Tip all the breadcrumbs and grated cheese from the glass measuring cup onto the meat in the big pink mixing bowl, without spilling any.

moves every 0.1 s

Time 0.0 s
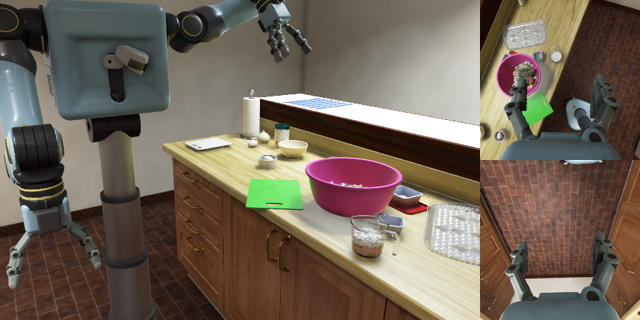C518 R422598393501600500585500553104e381567456 L538511512548582469437508423104e525466607

hold
L503503499
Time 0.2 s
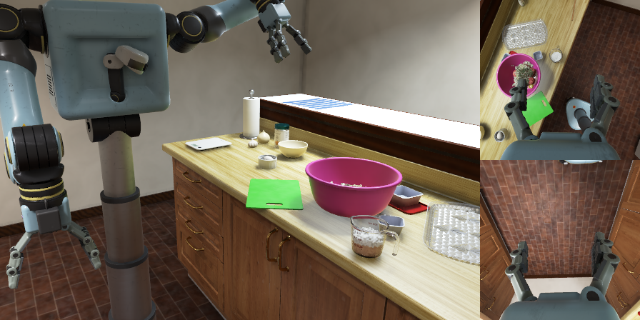C518 R422598393501600500585500553104e381567456 L538511512548582469437508423104e525466607

L507508497500499498500
L515518492499499497500
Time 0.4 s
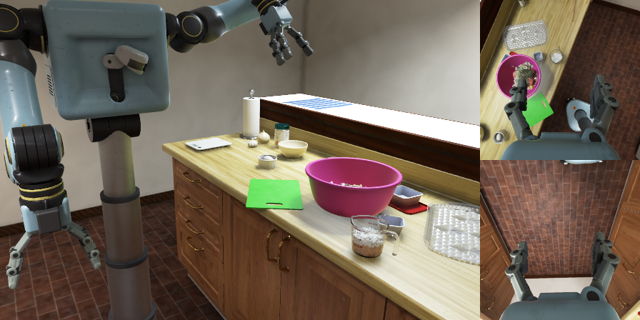C518 R422598393501600500585500553104e381567456 L540513511550581469438509422104e526468606

L524530486497499495500
L528540482496498495500
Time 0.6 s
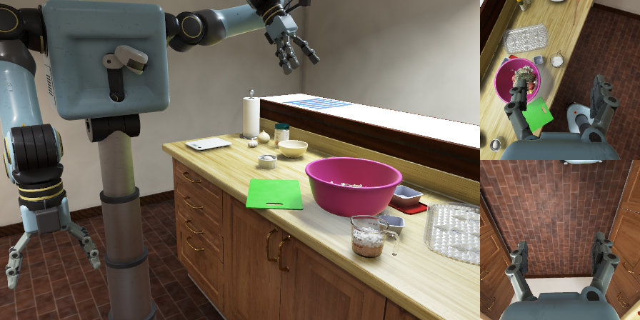C518 R422598393501600500585499553104e381567456 L545520507552579467438509422104e531479604

L528544482495497495500e514562488
L522544484494498495500e509559490
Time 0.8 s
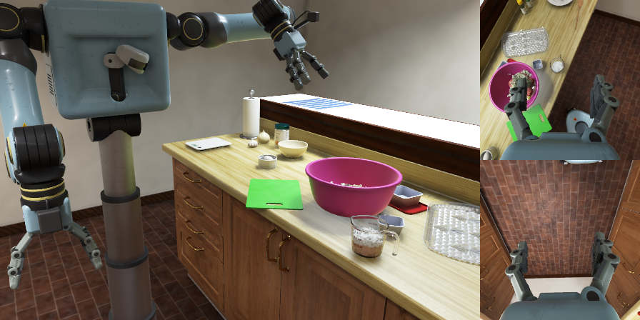C518 R422598393501600500585500553104e382567457 L551529503555576466440508420104e534488601

R498500501 L516547484492498496500e501578493
L515549486491497496500
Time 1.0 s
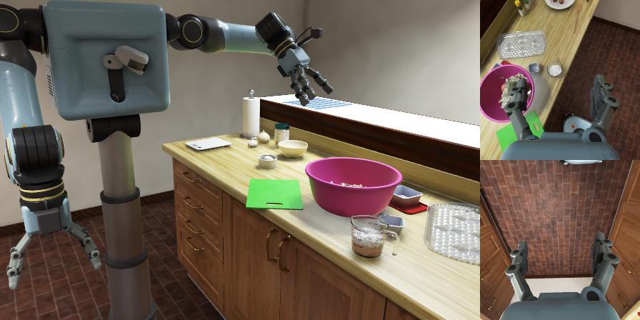C518 R422598393501600500585500553104e381568456 L554538500557573463442505419104e535503600

R500498500 L514549487490495496500
L513551490490494495500
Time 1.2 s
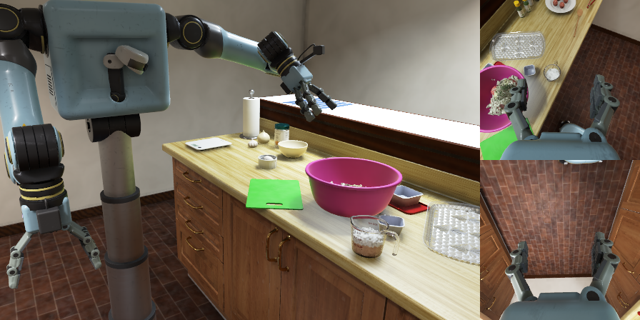C518 R422598393501600500585500553104e381567456 L557548497561569460445500417104e532520599

L511552492491493495500
L510552495492492494500
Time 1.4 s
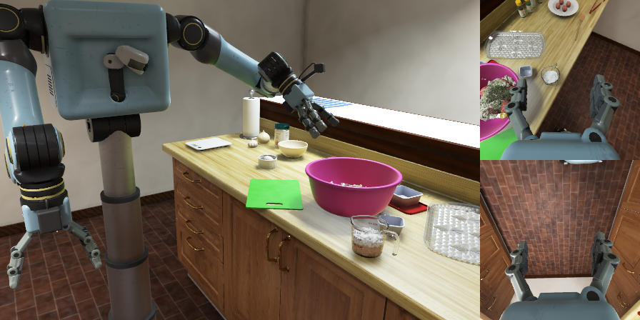C518 R422598393501600500585500553104e382567456 L560559496565564459449497414104e524538597

L508553497492491493500
L508554500494490492500
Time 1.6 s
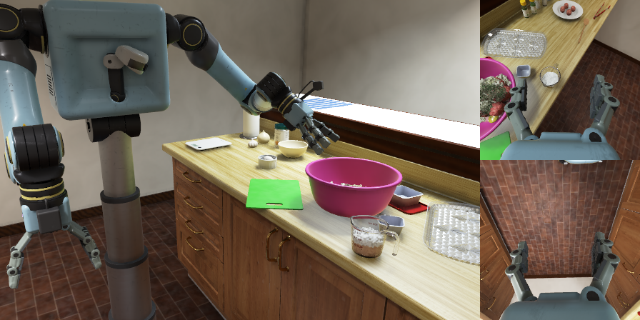C518 R422598393501600500585500553104e382567456 L562570495570559460455494411104e513553595

L507554502496489491500
L506553502497489490500
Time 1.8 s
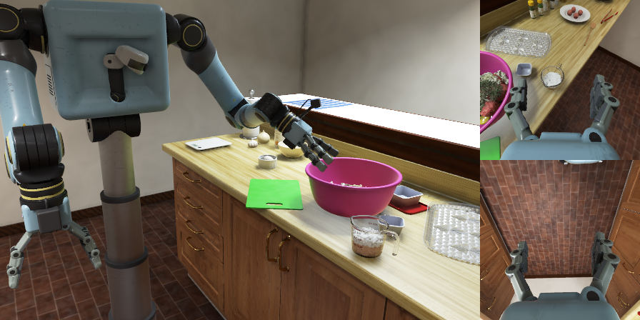C518 R422598393501600500585500553104e381567456 L564580495576554465462495408104e500565592

L504553501498489490500
L502553500500490490500
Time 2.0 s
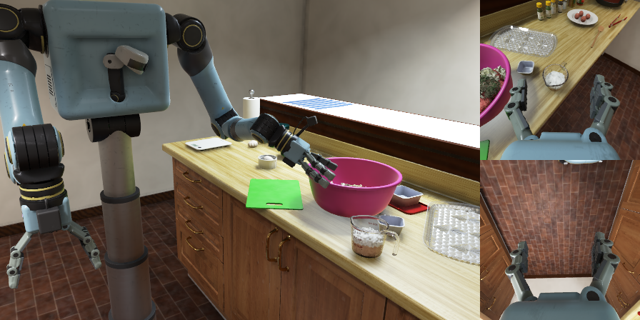C518 R422598393501600500585500553104e382567456 L565591495582548471469496405104e488573587

L501554498501491490500
L500554496500493490500
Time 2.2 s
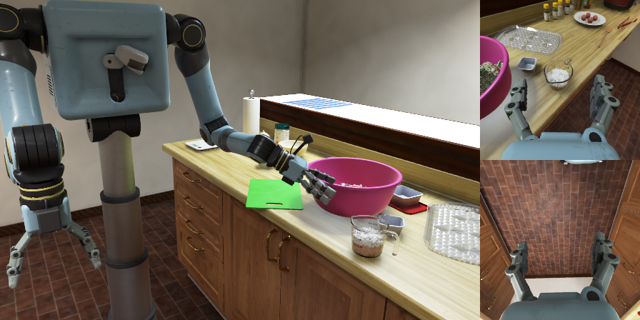C518 R422598393501600500585500553104e382567456 L565602494587543477475499403104e478578581

L499554495500495491500
L498545496500497493500
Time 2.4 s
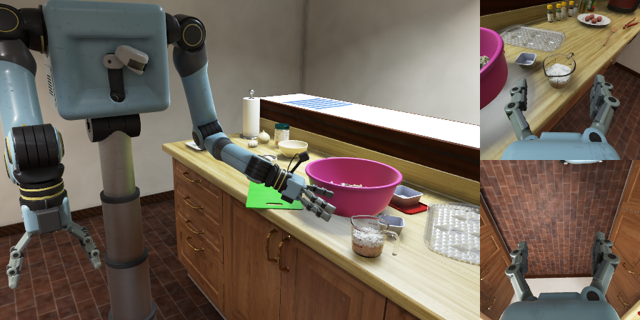C518 R422598393501600500585500553104e382567456 L565613493590537480478500402104e472580575

L498531497499499495500
L499516499
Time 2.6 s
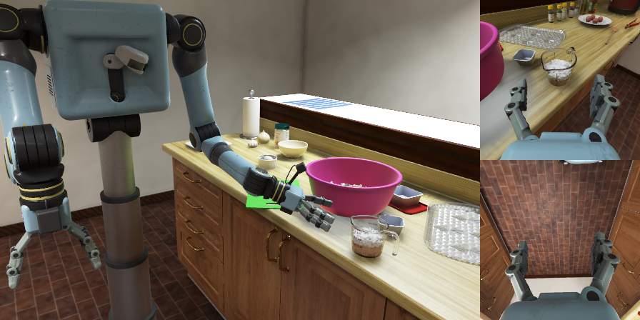C518 R422598393501600500585500553104e382567456 L565618493592534480479500402104e470581571

L499507500
hold
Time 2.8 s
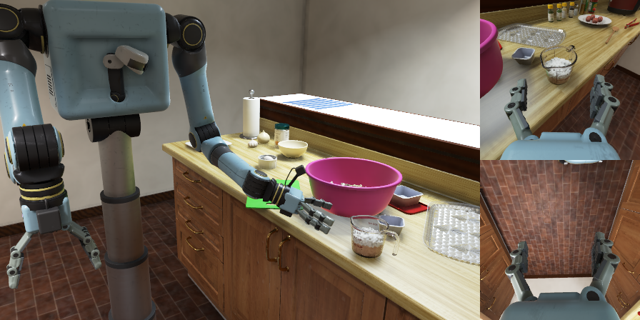C518 R422598393501600500585500553104e382567456 L565619493592534480479500402104e470581571

hold
L501501500
L507507500
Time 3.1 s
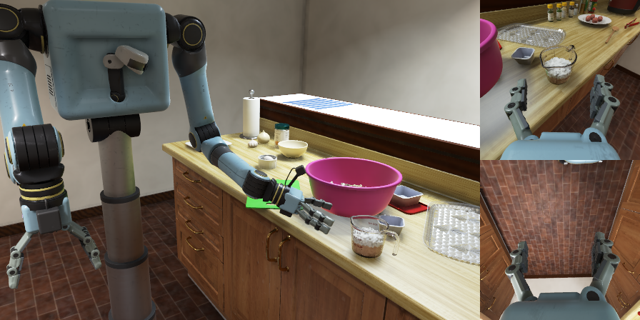C518 R422598393501600500585499553104e382567456 L565619493592534480479500402104e470581571

L515514499
L526522497
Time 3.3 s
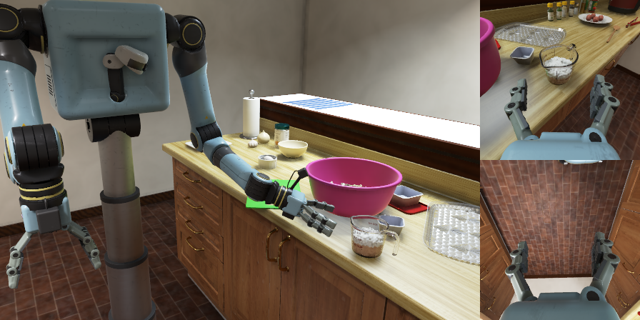C518 R422598393501600500585499553104e382567456 L568621492592534480479500402104e472581569

R500500500 L533527495
L536524494
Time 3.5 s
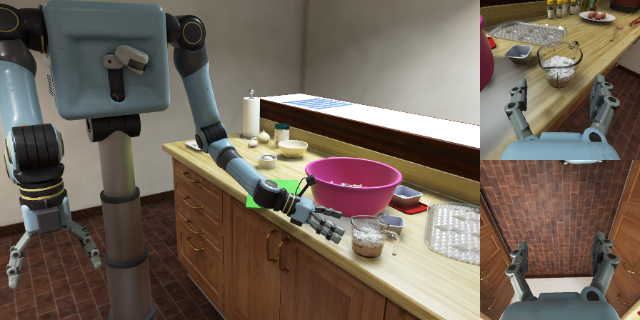C518 R422598393501600500585500553104e381567456 L574627491592534480479500402104e477580565

L534518495
L529512495500500501500
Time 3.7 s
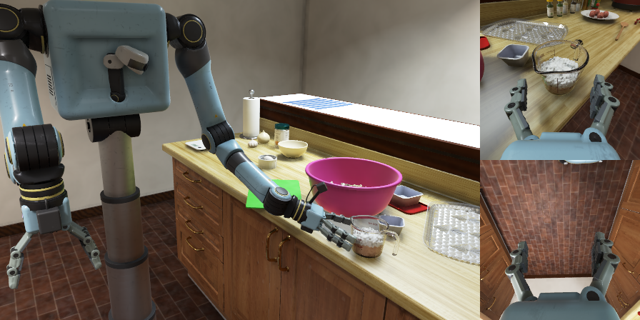C518 R422598393501600500585500553104e381567456 L582631490592533480479500402104e483579559

L525508496
L522506496
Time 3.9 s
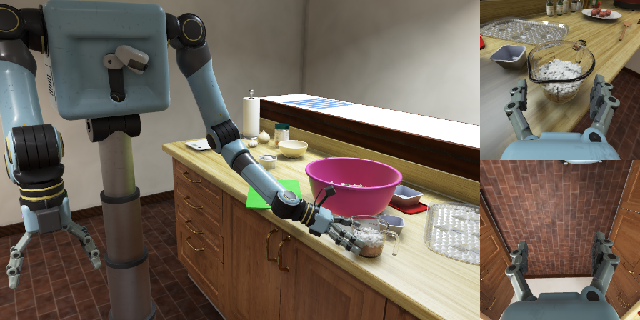C518 R422598393501600500585500553104e381567456 L587633489592534480479500402104e487577555

L519506497
L514505497
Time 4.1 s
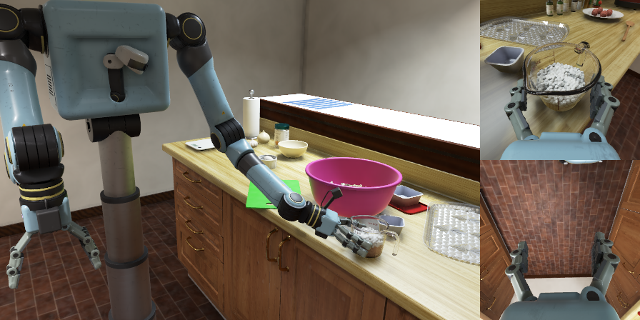C518 R422598393501600500585500553104e381567457 L591634488592534480478500402104e491575551

L509503498
L504501499
